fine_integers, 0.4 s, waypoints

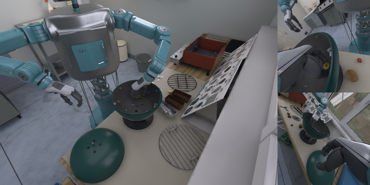R 479 -139 1003, 6 8 -99, 54 84 10, 33, tips 15 23 124, 23 71 125, 7 71 125. L 468 201 909, -6 5 -100, 7 100 4, 29, tips 15 -25 124, 24 -69 125, 6 -69 125. Base. Camera 1033 8 1492, -69 23 -68, 37 93 -5
47923,-13894,100309,8790,29812,1508,3308,1458,2285,12411,2333,7088,12528,693,7099,12487,46772,20112,90908,-1037,-30801,-692,2926,1539,-2454,12422,2364,-6864,12515,619,-6895,12487,0,0,0

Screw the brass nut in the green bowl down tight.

47929,-13917,100254,8792,29815,1492,3277,1469,2277,12413,2326,7118,12526,691,7105,12484,46645,19909,90882,10878,-28998,-905,3053,1550,-2380,12425,2362,-6973,12515,619,-6977,12485,-4,4,2
